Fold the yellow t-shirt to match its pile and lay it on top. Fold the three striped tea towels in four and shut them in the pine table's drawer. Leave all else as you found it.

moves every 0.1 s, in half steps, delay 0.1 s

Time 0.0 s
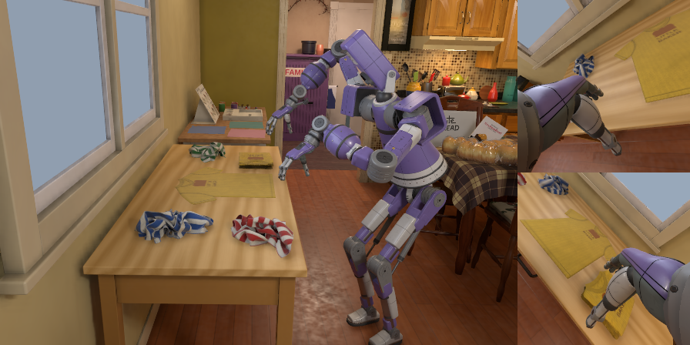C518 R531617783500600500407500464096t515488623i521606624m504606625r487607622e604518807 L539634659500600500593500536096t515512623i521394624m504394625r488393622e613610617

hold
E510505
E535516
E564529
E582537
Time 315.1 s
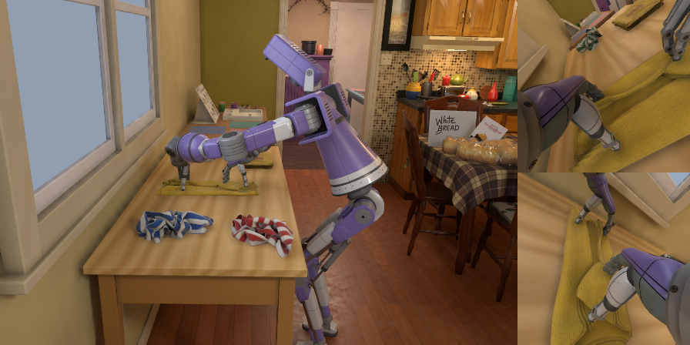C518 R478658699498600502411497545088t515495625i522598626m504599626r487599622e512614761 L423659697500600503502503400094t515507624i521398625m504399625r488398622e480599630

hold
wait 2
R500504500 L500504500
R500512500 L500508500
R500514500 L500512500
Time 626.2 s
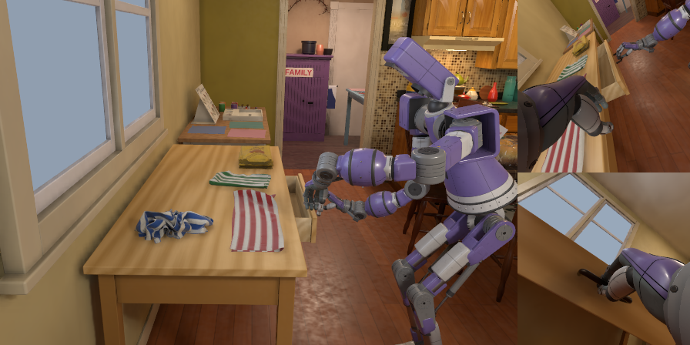C518 R573690718407537499463407500000t515542623i521550625m504548622r487550622e681656693 L555646599499600504520505402030t515476624i521430625m504431625r487430621e626589550

R520496500500500500500e532500515
R516496500e530500519
R528496500e536496515
R530496501e538496521
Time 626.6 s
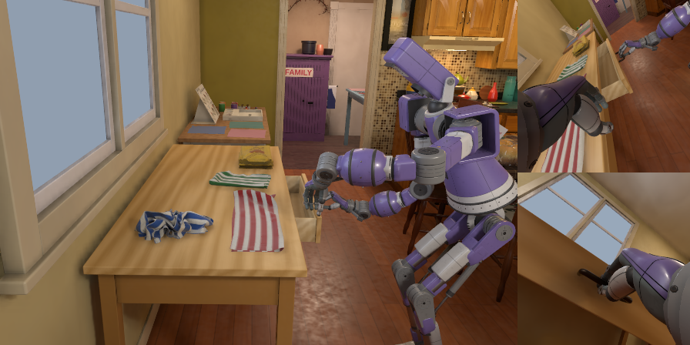C518 R575690718407537498463407500000t515542623i521550625m504548622r487550622e686656696 L555646599499600504520504402030t515476624i521430625m504431625r487430621e626589549

Re535496531
R516496500e529496533
R528496500
R546496501500500498500e544490505
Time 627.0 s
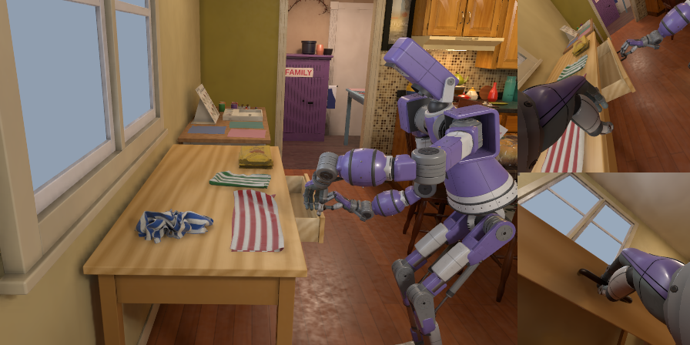C518 R579690718407537498463407500000t515542623i521550625m504548622r487550622e691655702 L555646599499600504520504402030t515476624i521430625m504431625r487430621e626589549

R502498500500500500500
hold
R482496500r501497499
hold
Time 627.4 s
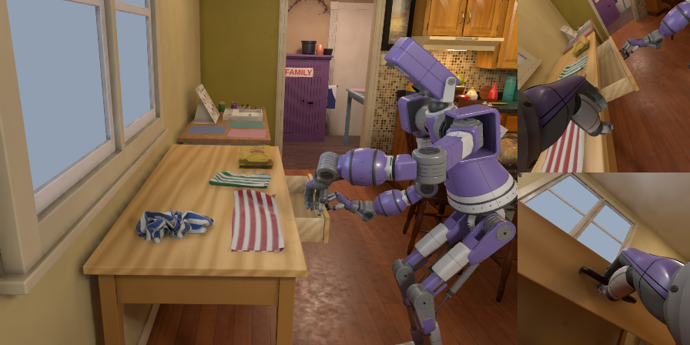C518 R580690718407538498462407500000t514543623i521550624m504548622r488545619e691655702 L555645599499600504520505402030t515476624i521430625m504431625r487430621e626589550

hold
hold
R502494500
R506494500t504521489i499488494m500498499r500501500
R510494500500500498500t502513494i500493497m500501501r500502501
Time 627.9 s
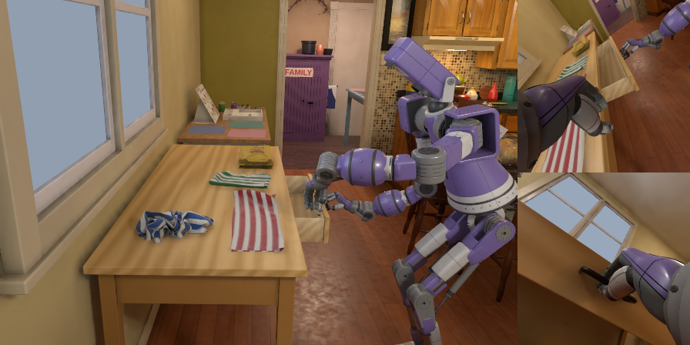C518 R580690718407537498463407500000t514543623i521550624m504548622r488544620e691655702 L555646599499600504520504402030t515476624i521430625m504431625r487430621e626589550

R514494500500500496500t501504498i500498499m499503502r499503501
R518496500t500499500i499502501m499505502r499503502e526496508
R518498500500500496500m500504502e526496510
R516500500t501508497i499497499m501500500r500501500e520496508
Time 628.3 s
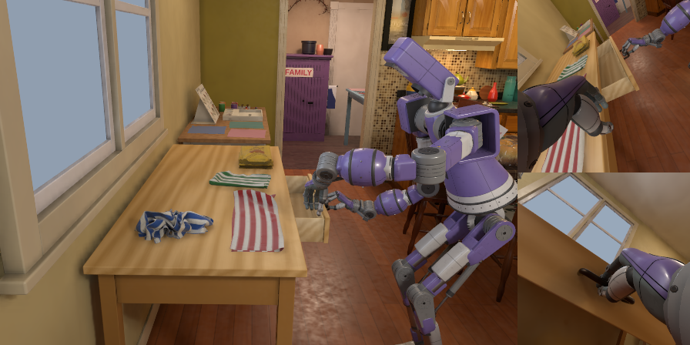C518 R582689718407538498462407500000t514540623i522551625m504552624r488547621e694655703 L555646599499600504520505402030t515476624i521430625m504431625r487430621e626589549

R514500500500500496500t503521491i499489495m501495498r501497499e518494504
R516500500t505532483i498482491m500491495r501494497e516494504
R518500500t505531484
R520498500500500498500
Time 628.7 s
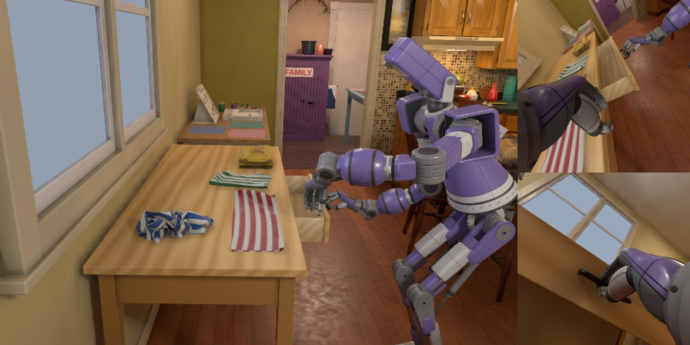C518 R584690718408540498460408500000t514541623i522550625m504549623r487549622e696654704 L555646599499600504520504402030t515476624i521430625m504431625r487430621e626589550

R520498500m501496498r502493497
R520498502500500498500
R520498502500502498500t506530485i499482491
R520498502500502496500
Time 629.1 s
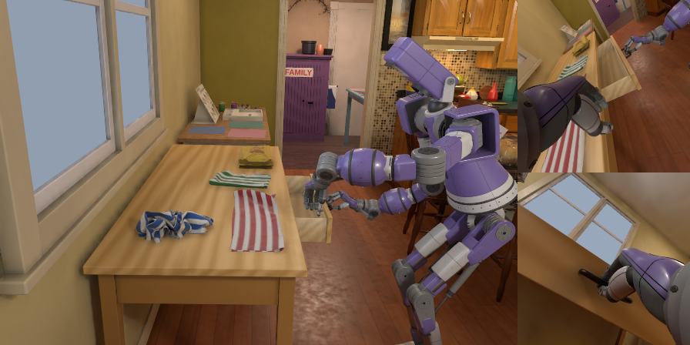C518 R586690718409541498459409499000t514541623i520550624m504548623r488549622e699653704 L555646599499600504520504402030t515476624i521430625m504431625r487430621e626589550

R520498500
R520498500500500498500
R520498500
R522498500500500498500
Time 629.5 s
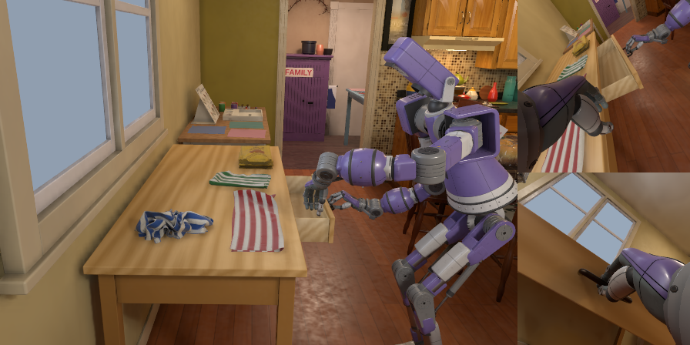C518 R589690718409542498458409499000t514542623i521550625m504548623r488549622e701653703 L555646599499600504520504402030t515476624i521430625m504431625r487430621e626589550

R522498500
R520498500500502498500
R520498500
R520498500500500498500
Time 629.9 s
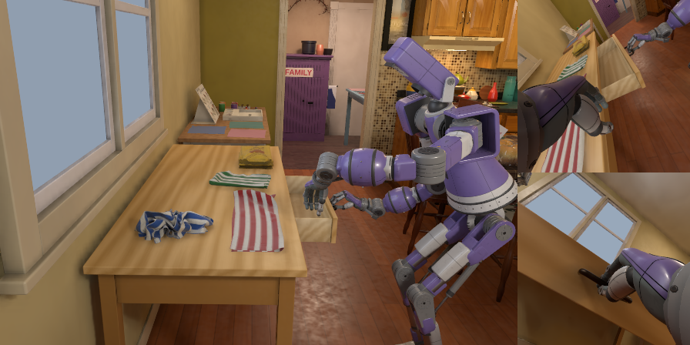C518 R591690718410543498457410499000t514542623i521550625m504548623r488549622e703652703 L555646599499600504520504402030t515476624i521430625m504431625r487430621e626589550

R520496500500500498500
R520496500
R520498500e520492504
R520498500500500498500e522492508
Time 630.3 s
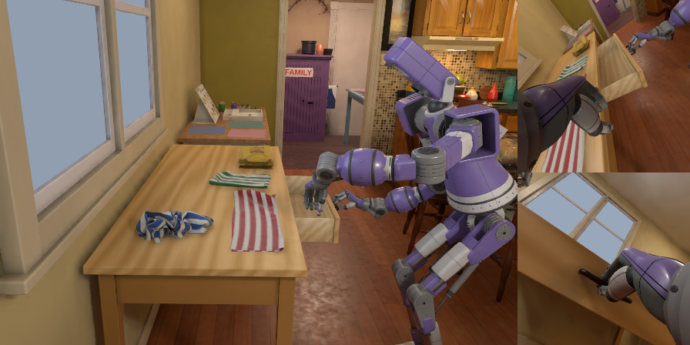C518 R594690718410544498456410499000t514541623i521550625m504548623r488549622e706651703 L555646599499600504520504402030t515476624i521430625m504431625r487430621e626589550

R520496502e522492508
R522496500e520492502
R520496500500502498500
R520498500
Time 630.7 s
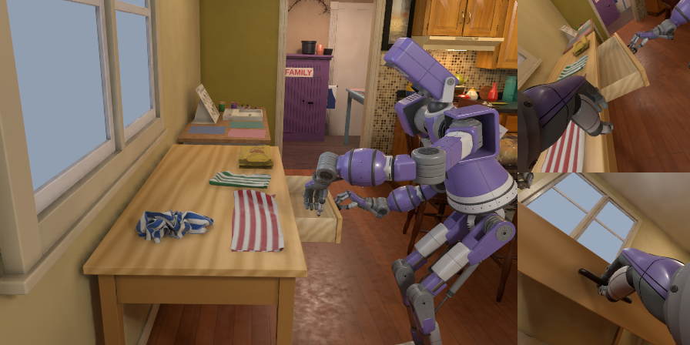C518 R596690718411545498455411499000t514541623i521550625m504548623r488549622e708650704 L555646599499600504520504402030t515476624i521430625m504431625r487430621e626589549

R520498500t505530485i498483492r501493496
R520496502500500498500
R520496502
R520498500
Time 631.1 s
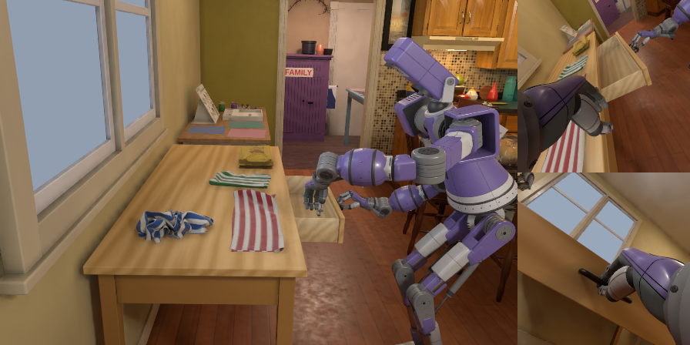C518 R599690718411546498454411499000t514541623i522550625m504548623r488549622e710649704 L555646599499600504520505402030t515476624i521430625m504431625r487430621e626589549

R522498500500502498500
R522498500
R520496500
R520496500500500498500
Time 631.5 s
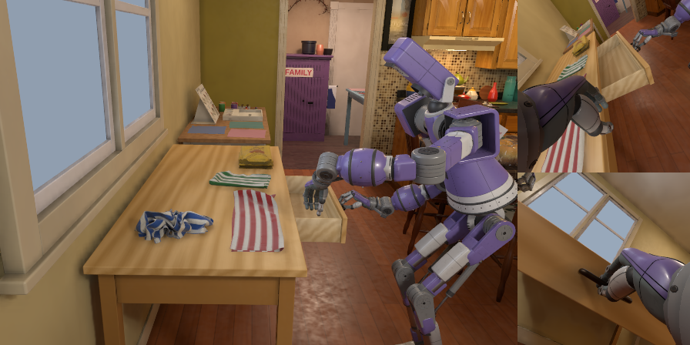C518 R601690718411546498454411499000t514541623i522550625m504548623r488549622e712648703 L555646599499600504520504402030t515476624i521430625m504431625r487430621e626589549

R520498502
R520498500500500498500
R520496500500502498500
R520496500
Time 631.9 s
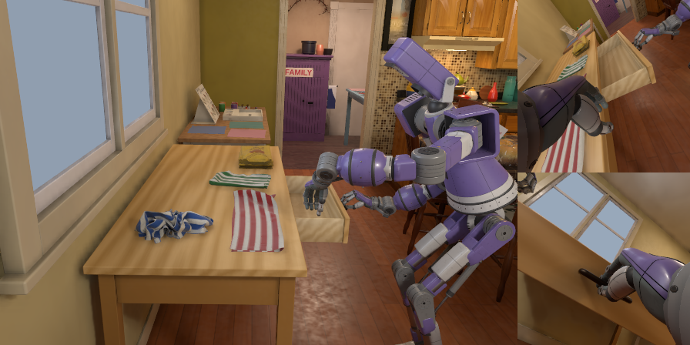C518 R603690718412547498453412499000t514541623i522550625m504548623r488549622e714647704 L555646599499600504520504402030t515476624i521430625m504431625r487430621e626589549

R520496500500502498500
R522496500
R522496502500500498500
R520496502500500498500e518488504
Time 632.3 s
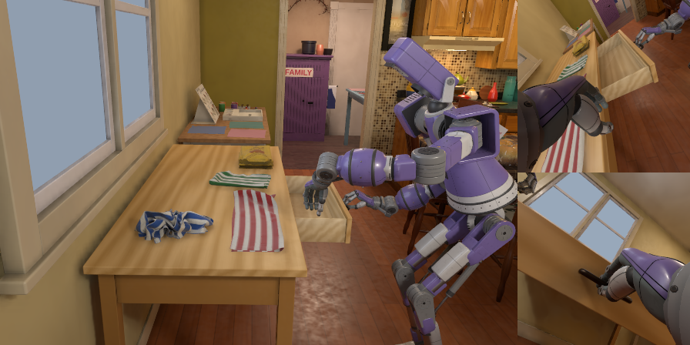C518 R606690718412548498452412499000t514541623i522550625m504548623r488549622e716646703 L555646599499600504520504402030t515476624i521430625m504431625r487430621e626589549

R520496500e518490504
R520496500500502498500e518490500
R522496500e518488500
R520496500
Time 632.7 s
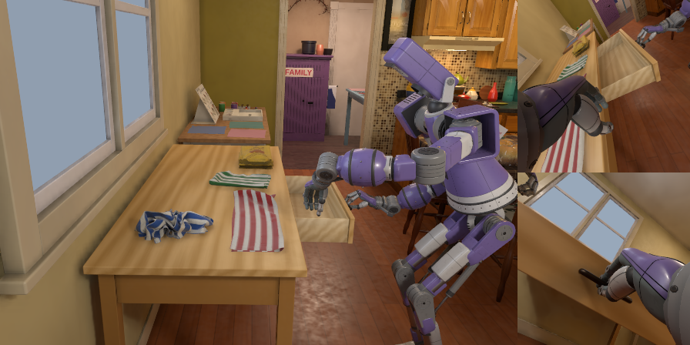C518 R609690718413549498451413499000t514541623i522550625m504548623r488549622e719644704 L555646599499600504520504402030t515476624i521430625m504431625r487430621e626589549

R520496502500500498500
R520496502
R522496500
R522496500500502498500
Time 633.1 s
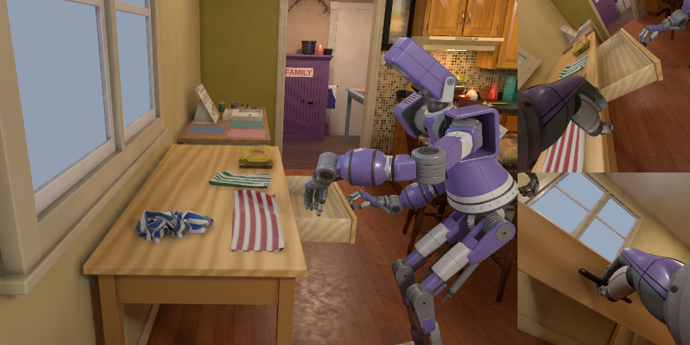C518 R611690718413550498450413499000t514541623i522550625m504548623r488548622e720643704 L555646599499600504520505402030t515476624i521430625m504431625r487430621e626589550

R520496500
R520496502500502498500
R520496502e518488504
R522496500500500498500e518488504
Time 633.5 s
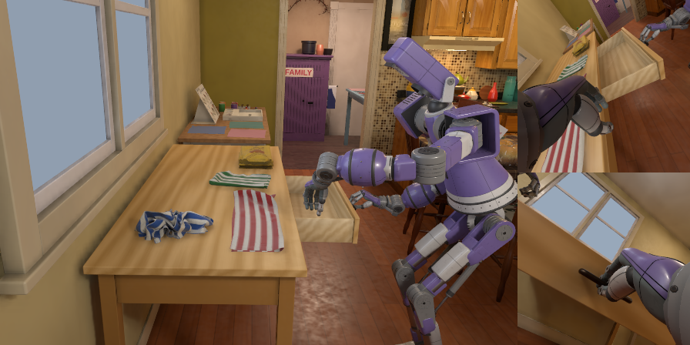C518 R613690719414551498449414499000t514541623i522550625m504548623r488549622e722642704 L555646599499600504520504402030t515476624i521430625m504431625r487430621e626589550

R520496500500500498500e516488500
R520496502
R520496502500502498500
R522496500
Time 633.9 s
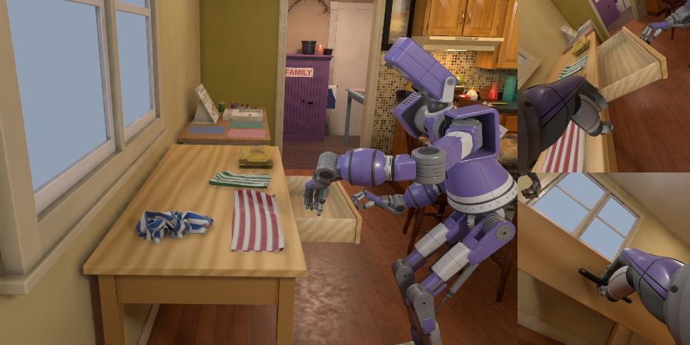C518 R616690719414552498448414499000t514541623i522550625m504548623r488548622e724641704 L555646599499600504520504402030t515476624i521430625m504431625r487430621e626589549

R522496500500500496500
R518496502
Ri498484492
hold
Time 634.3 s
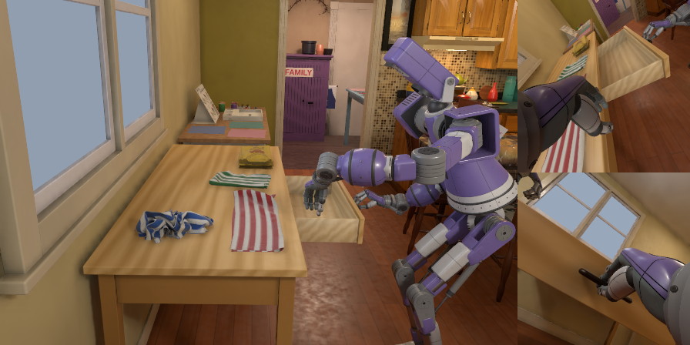C518 R618690719415553498447415499000t514541623i522549625m504548622r488548622e725640704 L555646599499600504520504402030t515476624i521430625m504431625r487430621e626589550

hold
R502500500500500500500t505531484
Ri500483492
hold
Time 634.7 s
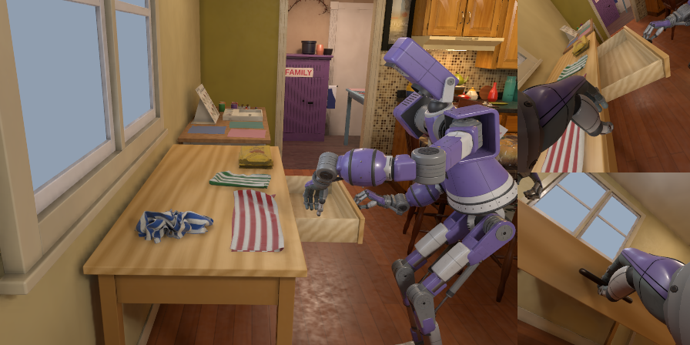C518 R618690718415553497447415499000t514542623i519550625m504548622r488548621e725640704 L555646599499600504520505402030t515476624i521430625m504431625r487430621e626589550

hold
hold
R500500500500500500500
hold
Ri499483492r501495497
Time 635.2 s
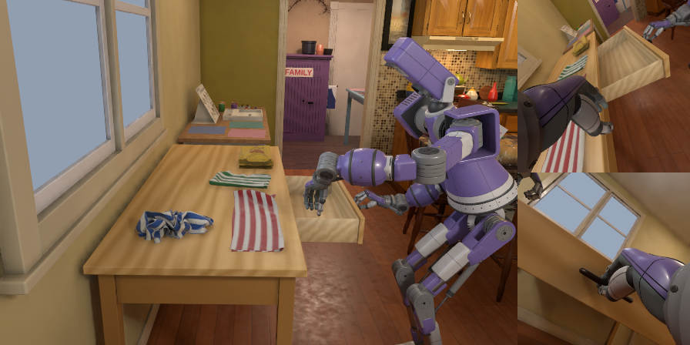C518 R618690719415553497447415499000t514542623i520550625m504548623r488547621e725640704 L555646599499600504520505402030t515476624i521430625m504431625r487430621e626589550

Rt504529485
Rt502519491i500489495m500498499r500497498
Rt500503498i501498499m499500500r500499500
Rt499498499i500502500m500501500r500501500
Rt499497500i500503501m500502500r500502500
Rt499497500i500504500m500503500r500502500
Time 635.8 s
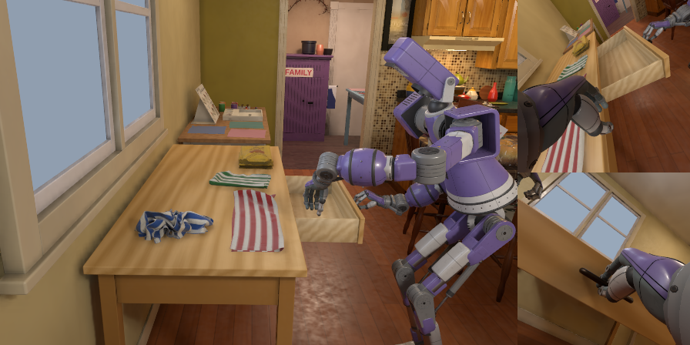C518 R618690718415553497447415499000t514540623i521551625m504549623r488548621e725640704 L555646599499600504520505402030t515476624i521430625m504431625r487430621e626589550

Rt499497500i500503500m500503500r500503500
Rt500493501i499509500m500509501r500507500
Rt501492501i499510501m500511502r501514500
Rm500510502r500513501
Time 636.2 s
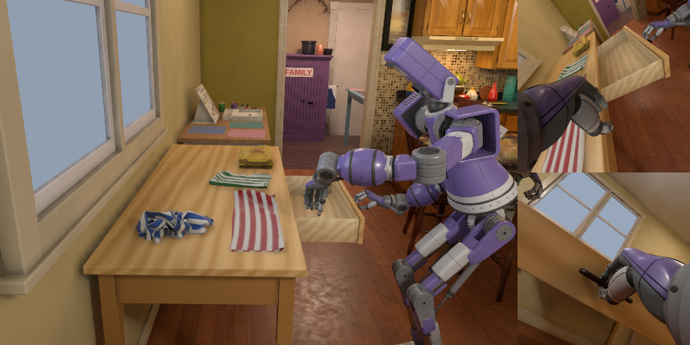C518 R618690718415553497447415499007t513535623i521558625m504555623r487554621e725640704 L555645599499600504520505402030t515476624i521430625m504431625r487430621e626589550

Ri500504500
Rt501499501m500503501r500503500
hold
Rt501496501i500504500m500505501r500503500
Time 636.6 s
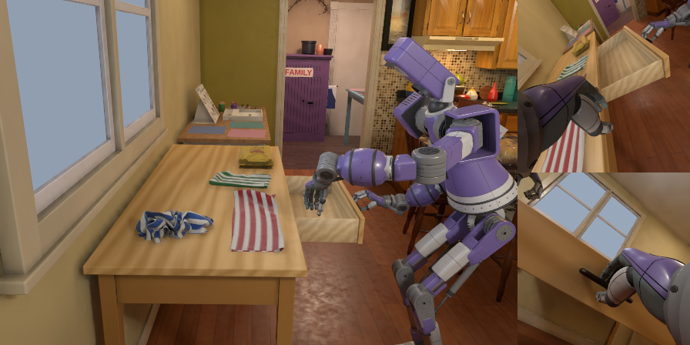C518 R618690718415553497447415499019t514530624i521564625m504563625r488564621e725640704 L555645599499600504520505402030t515476624i521430625m504431625r487430621e626589550

Rt501493500i500507500m500508500r500507500
hold
hold
Rt500498500
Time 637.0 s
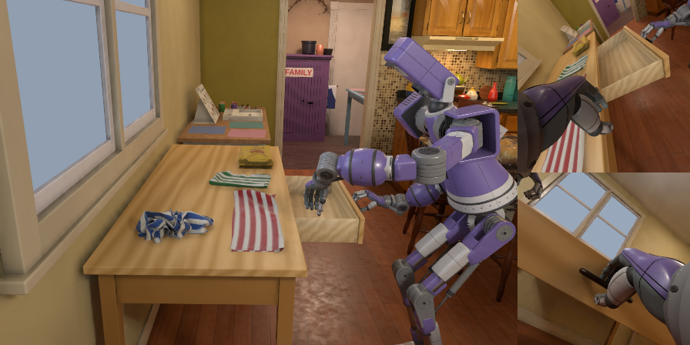C518 R618690718415553497447415499033t515523624i521571625m504571625r488571621e725640704 L555645599499600504520505402030t515476624i521430625m504431625r487430621e626589550

hold
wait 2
R524492500500502498500i500501500r500501500
R544480503502504498500t500498500i500502500m500501500r500502500e538468493 Lt500501500i500499500m500499500r500499500
R548456503502504498500
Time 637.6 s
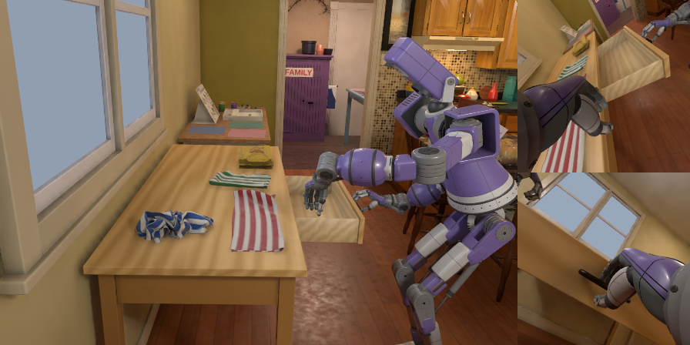C518 R623688719416554499446416499034t515522624i521572625m504571625r488572621e729637703 L555646599499600504520505402031t515476624i521430625m504430625r487430621e626589550

R536432503t500498500i500502500m500502500r500502500 L502498504502500500500i500499500m500499500
R500500500e500500500 L500500500500500500500m500499500r500499500
hold
hold
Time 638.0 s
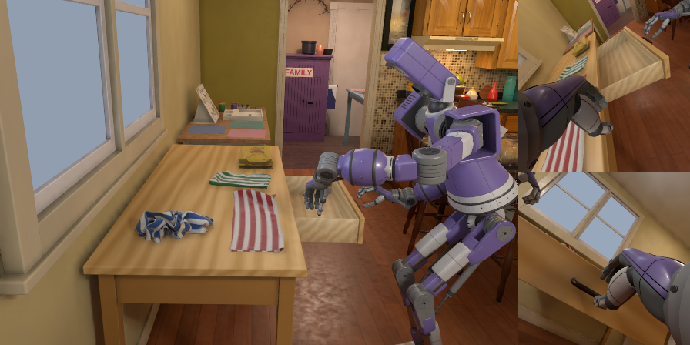C518 R625686719416554500446416499038t515521624i521573625m504573625r488574621e731635703 L555646599499600504520505402032t515477624i521429625m504429625r487429621e626589549

hold
hold
R500498502
R498492508500500498500t500494500i500505500m501506500r500505500 Lt500506500i500494500m500494500r500495500
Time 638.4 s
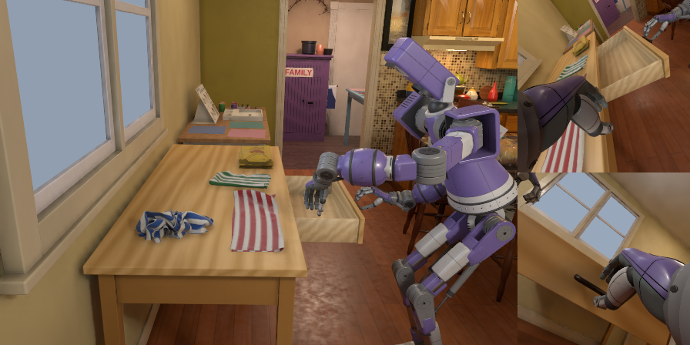C518 R625686719416554500446416499038t515521624i521573625m503573625r488574621e731634703 L555646599499600504520505402032t515477624i521429625m504429625r487428621e626589549

R498482514t500497500i500502500m501502500r500502500 Lt500503500i500497500m500498500r500498500
R496470522500498496500t500495500i500504500m500504500r500504500e512488512 Lt500506500i500494500m500495500r500495500
R494460528500498494500t500503500i500497500m500497500r500497500e514484512 Lt501497500i500503500m500503500r500503500
R491452530500498492500t500505500m500499500e516482516 Lt501494500m500501500
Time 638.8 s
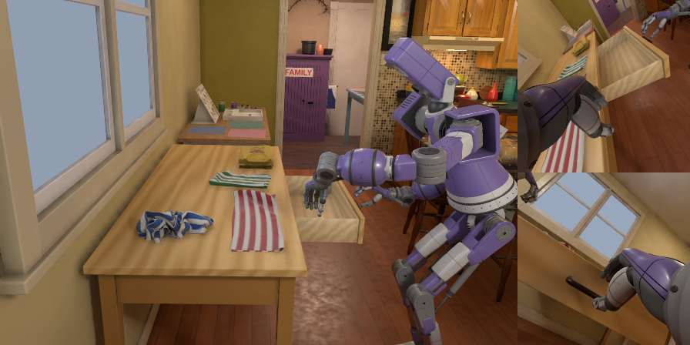C518 R624680723418557499443418499045t515517624i521577626m504577625r488577621e733632705 L555645599499600504520505402041t515481624i521425626m504425625r487425621e626589549

R489446530500498492500t501510499i500495500m500497500r500498500e516482520 L500500502502498500500t500497500i500502500m500502500r500502500
R485432532500492494500t500501500i500499500m500499500e515480532 L502498506502500500500t500497500i500502500m500501500r500501500
R481420534500488494500t500497500i500502500m500501500r500501500e511478550 L502494510t500502500i499500500
R474422528500482492500m500501500 L502490518500504500500i500501500
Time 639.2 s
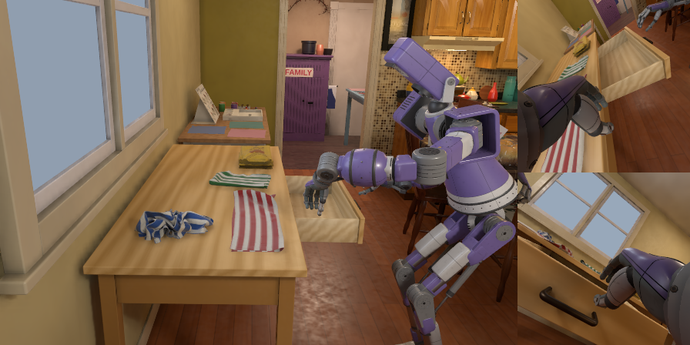C518 R621667729421561495439421496038t515521624i521574626m504575625r488575622e736628713 L555645600499600505520506402034t515477624i521428626m504427625r487428621e626589549

R462432517502478490500t500496500r500501500 L502490522t500503500i500499500m500499500r500499500
R448446507502474490500i500501500m500501500r500501500e472474628 L502490528500502500500m500499500
R434456499504470488500t500498500i500501500r500502500e448480631 L501490534500502500500t500503500i500497500m500498500r500497500
R424464497504470488500i500501500m500501500e424478637 L503490538500504500500t500502500i500498500
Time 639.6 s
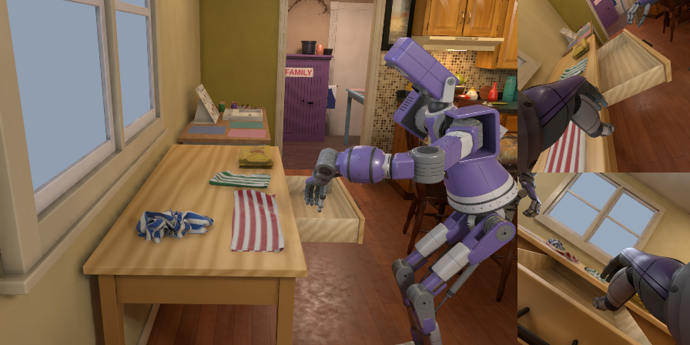C518 R611656731428567482435426483043t515518624i521576626m504576625r488576621e731622738 L556643606499600505518505402038t515480624i521427626m504426625r487426621e624589551

R416466495504472488500i500502500m500501500e404464642 L503490542t500502500i500498500m500498500r500498500
R416472495504472486500t500499500m500501500e390454632 L503492542500502500500
R418476493506472486500t500498500m500502500r500501500e380448614 L503492544500502500500t500502500i500498500m500498500r500498500
R426480491506472486500i500501500e380442592 L505492544500502500500
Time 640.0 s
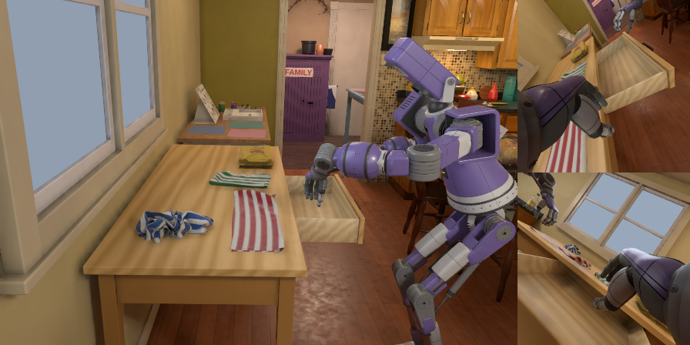C518 R595650729440574471434433466046t515516624i521577626m504577625r488578621e709613765 L557641614499600505516505401042t515481624i521425626m504424625r487424621e622588553

R436482489508472486500t500498500i500502500m500502500r500502500e389442570 L503492542500502500500t500502500i500498500m500498500r500498500
R442482487512472488500 L503494540t500502500
R446482483514472488500t500498500i500502500m500501500r500502500 L505498540500504500500t500502500i500498500m500498500r500498500
R450482477514474488500m500501500 L505496538
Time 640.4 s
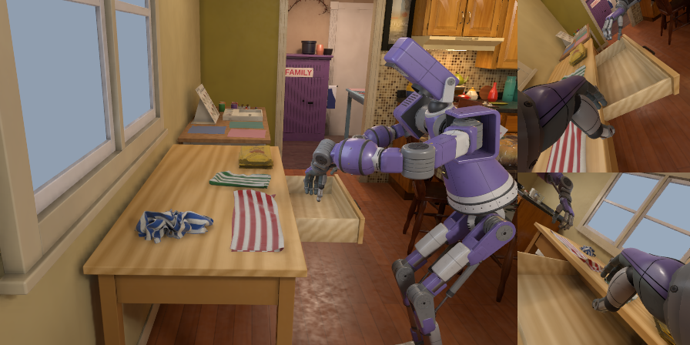C518 R583646726454582466436442449050t515515624i521579626m504579625r488579621e687601777 L557640623499600505515505401046t515484624i521423626m504422625r487422621e619588556

R456484475516476488500t500498500i500502500m500502500r500502500 L505494536t500502500i500498500m500498500r500498500
R464488477514480490500i500501500 L505496530500502500500
R476492486510486492500m500501500 L504498524
R482492488506488494500 L504498520
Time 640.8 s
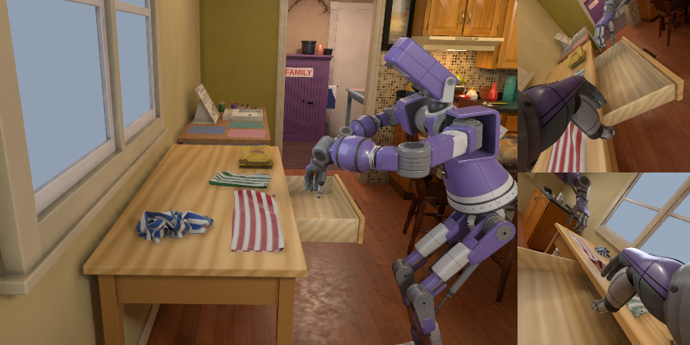C518 R576644722464588468441452435053t515513624i521581626m504581625r488581621e670590780 L558639629499600505513505401049t515485624i521421626m504421625r487421621e617588559

R482492486506488494500t500499500i500501500m500501500r500501500 L504496518i500499500
R474490476510484492500 L504498524500502500500t500501500m500499500r500499500
R465490467514478490500 L505498534e488494516
R457488459516474488500t500498500i500501500m500501500r500501500 L505498542502504500500t500502500i500498500m500498500r500498500e484490520
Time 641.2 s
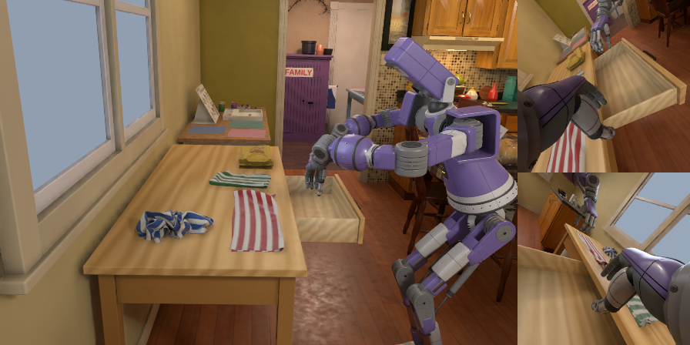C518 R572643719472591470445459427054t515512624i521581626m504582625r488582621e666595779 L559639633499600505512505401050t515486624i521420626m504420625r487420621e616588560

R457490459514474488500t500499500 L505496542i500499500m500499500e486492518
R457490455516476488500t500498500i500502500m500502500r500502500 L507498544500502500500t501502500i500498500m500498500r500498500
R457490453516474488500t500499500i500501500m500501500r500501500 L507496546500502500500i500499500m500499500
R455492451516474488500t500498500i500502500m500502500r500502500 L505498548500504500500t500502500i500498500m500498500r501498500
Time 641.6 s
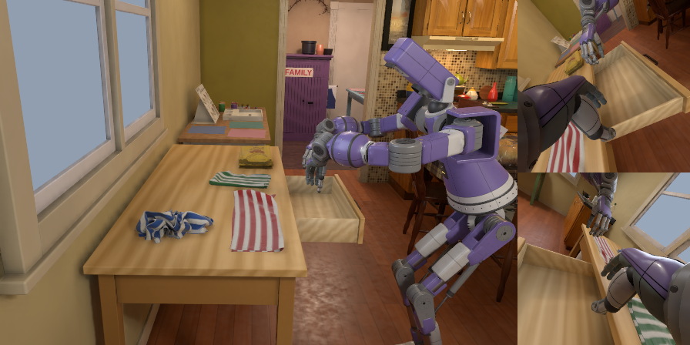C518 R563641709486597478458474413057t515511624i521583626m504583625r488583621e645608769 L561638644500600505510505401054t515488624i521419626m504418625r487418621e612586565

R451496449516474488500i500501500m500501500r500501500 L505500552t500501500i500499500m500499500r501499500
R447496441514474492500t500497500i500503500m500502500r500503500 L507502558500502500500t500503500i500497500m500497500r500497500
R445498433512472496500t500499500i500501500m500501500r500501500 L507502562500502500500t500501500i500499500m500499500r500499500
R443498423510472498500t501498500i500503500m500503500r500503500 L507504566500504500500t500504500i500497500m500497500r500497500
